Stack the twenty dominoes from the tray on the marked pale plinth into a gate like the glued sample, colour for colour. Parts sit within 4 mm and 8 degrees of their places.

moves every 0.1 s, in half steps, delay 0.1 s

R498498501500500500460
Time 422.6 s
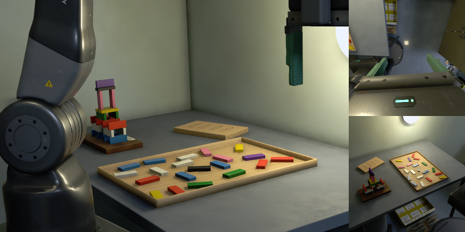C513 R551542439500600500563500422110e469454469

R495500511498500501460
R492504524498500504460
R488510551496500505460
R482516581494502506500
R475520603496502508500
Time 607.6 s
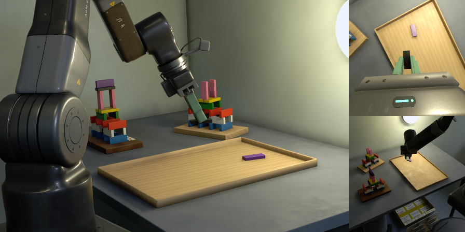C513 R513581585541591507519499402019e458463522

R516454612500468500500
R517456613500468500500
R518460615502468499500
R518464615502468499500
R517468616500466500500
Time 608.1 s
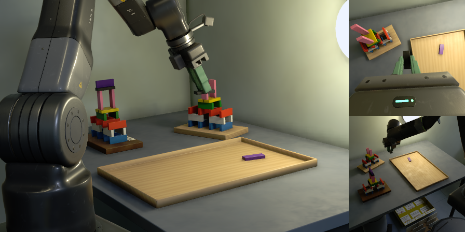C513 R518569617537591519547499412019e460470532

R517470616501466502500
R516474612503468501500
R516480604502470499500
R511490586502476499500
R508500562502482499500
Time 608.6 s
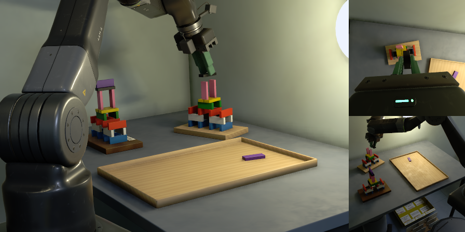C513 R522563648530591529571499429019e465484549

R505504533
R502506511503496501500
hold
hold
hold
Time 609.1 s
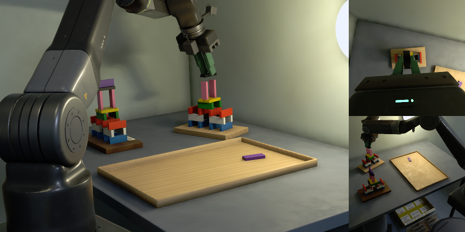C513 R522565654528591532575500434019e467491554

hold
hold
R499498496
hold
R499496496
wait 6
R501504497
R501510497500502500500
R501512497
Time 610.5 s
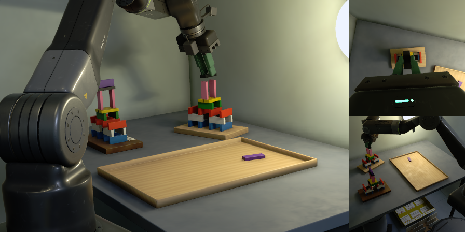C513 R522565654528591532575500434019e467491554

R499510498
R499506496
R499502496
hold
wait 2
R499498498500500500540
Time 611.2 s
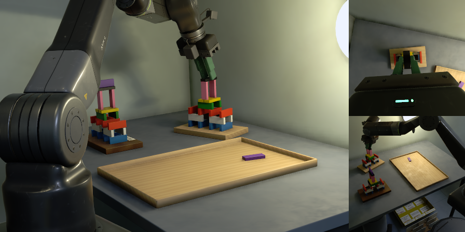C513 R522568654528591531575500433019e467492555

R499498498500500500540
R501498497500500500540
R501498497500500500540
R501498497500500500523
hold
R494496492499498498500
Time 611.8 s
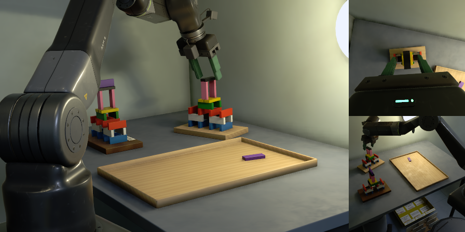C513 R523568654528591531575500433059e467492555

R483492482496496498500
R475488459486492497500
R474484428471484495500
R479486403456476495500
R490492387447470496500
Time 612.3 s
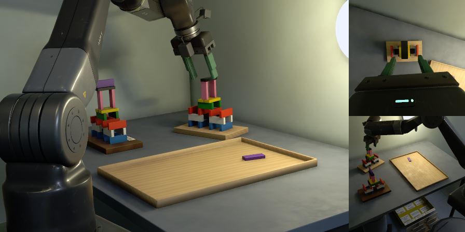C513 R518566645528593522579490440060e464487551

R502500379444466499500
R512508377442466503500
R522514380441466508500
R527524384441468513500
R533534387443468516500
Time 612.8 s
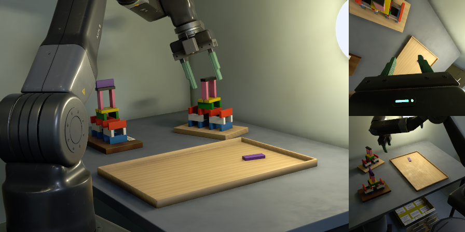C513 R520567614528594482593469478060e465482546

R539540393446470519500
R545550398449474521500
R549564408452476522500
R554572421458480520500
R553580439469486518500
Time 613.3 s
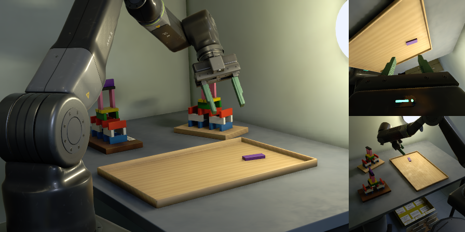C513 R531580587522581445597485517060e475490550

R545578459478490514500
R532564476486494507500
R519544490494498502500
R509524496
R503510498
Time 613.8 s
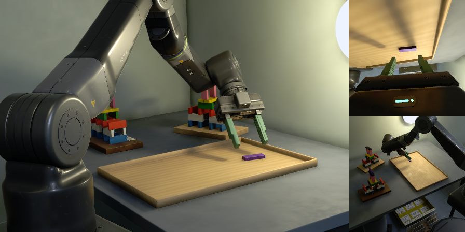C513 R542598577519571432596500526060e485505557

hold
hold
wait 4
R502506499501498502500
R502514499501496502500
R501516497500496500500
